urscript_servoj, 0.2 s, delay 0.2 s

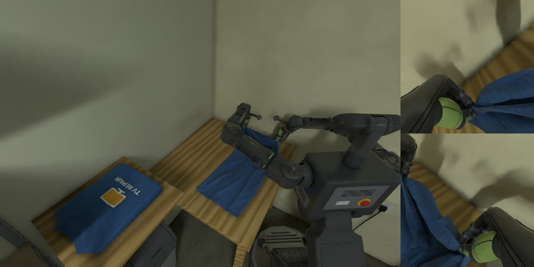R joints 90 6 -83 99 58 -97 116, 467 91 949, -1 29 -96, 92 -36 -12, 0, tips 14 38 125, 22 51 126, 2 52 126, -13 47 121, -28 49 109. L joints 106 46 -107 78 95 -51 -5, 625 266 948, 6 15 -99, -83 56 3, 0, tips 15 -39 125, 21 -53 126, 3 -49 126, -13 -47 121, -28 -49 109. Torso joints 347. Base. Camera -490 597 1745, 80 -1 -60, -3 -100 -2
servoj([1.5746, 0.1051, -1.4423, 1.7207, 1.0074, -1.6909, 2.0222]) # right
rq_move(255) # right
set_thumb([0.014, 0.038, 0.125]) # right
set_index([0.022, 0.051, 0.126]) # right
set_middle([0.002, 0.052, 0.126]) # right
set_ring([-0.013, 0.047, 0.121]) # right
set_little([-0.028, 0.049, 0.109]) # right
servoj([1.8417, 0.7994, -1.8715, 1.3536, 1.6613, -0.8879, -0.0896]) # left
rq_move(255) # left
set_thumb([0.015, -0.039, 0.125]) # left
set_index([0.021, -0.053, 0.126]) # left
set_middle([0.003, -0.049, 0.126]) # left
set_ring([-0.013, -0.047, 0.121]) # left
set_little([-0.028, -0.049, 0.109]) # left
set_torso([0.347])
set_base([0.000, 0.000, 0.0000])

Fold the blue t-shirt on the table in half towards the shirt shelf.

servoj([1.5782, 0.1007, -1.4410, 1.7322, 1.0080, -1.7019, 2.0343]) # right
set_thumb([0.018, 0.069, 0.110]) # right
set_index([0.019, 0.033, 0.117]) # right
set_middle([0.005, 0.041, 0.121]) # right
servoj([1.8532, 0.8183, -1.8745, 1.3846, 1.6462, -0.8842, -0.0736]) # left
set_thumb([0.019, -0.069, 0.109]) # left
set_index([0.019, -0.033, 0.117]) # left
set_middle([0.005, -0.040, 0.121]) # left
set_base([-0.027, 0.015, 0.0127])
